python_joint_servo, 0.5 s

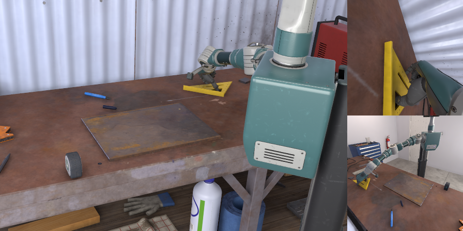R joints 49 68 -59 31 -134 42 -164, 404 -834 14, -38 -39 -84, 73 -69 -1, 48, tips 15 4 124, 15 90 125, 6 43 74, -9 40 66, -21 39 60. Torso joints 767. Camera 2 929 737, 28 -86 -44, -94 -33 6
arm.servo_j([0.850, 1.193, -1.034, 0.548, -2.334, 0.731, -2.866])
arm.gripper.move(0.048)
arm.move_thumb(0.015, 0.004, 0.124)
arm.move_index(0.015, 0.090, 0.125)
arm.move_middle(0.006, 0.043, 0.074)
arm.move_ring(-0.009, 0.040, 0.066)
arm.move_little(-0.021, 0.039, 0.060)
torso.move(0.767)

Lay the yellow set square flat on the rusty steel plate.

arm.servo_j([0.852, 1.175, -1.034, 0.514, -2.329, 0.715, -2.880])
arm.gripper.move(0.024)
arm.move_thumb(0.015, 0.024, 0.123)
arm.move_index(0.016, 0.071, 0.124)
arm.move_middle(0.006, 0.043, 0.071)
arm.move_ring(-0.009, 0.040, 0.063)
arm.move_little(-0.021, 0.039, 0.057)
